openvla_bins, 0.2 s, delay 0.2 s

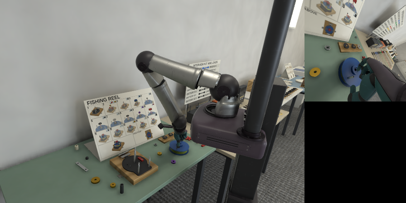R 155 259 1224, 8 94 34, 13 -35 93, 29, tips 16 16 107, 16 77 108, 6 43 74, -10 40 66, -21 39 60. Base. Camera 732, 6 -93 -35

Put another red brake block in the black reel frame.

155 127 144 124 156 131 77 128 128 128 128 128 128 128 128 128 128 128 128 128 128 128 128 128 128
